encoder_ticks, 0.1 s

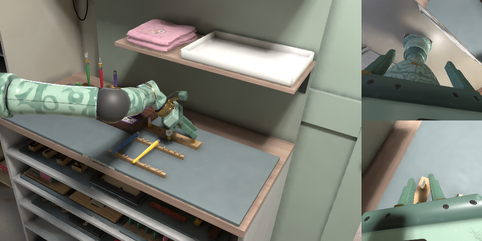R joints 64 83 -77 81 61 -82 -57, 410 -746 932, 9 -74 -67, -99 -12 0, 30. L joints 132 13 -87 100 164 -116 128, 349 -2 1213, 0 0 -100, 0 -100 0, 110. Torso joints 324. Base. Camera -634 -789 1609, 85 7 -52, 11 -99 5
2775,2996,1173,2964,2747,1116,1397,30,3553,2197,1062,3186,3914,729,3504,110,324,0,0,2048

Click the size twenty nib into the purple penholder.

2760,2986,1165,2953,2733,1137,1408,30,3553,2198,1062,3186,3914,729,3504,110,324,0,0,2048
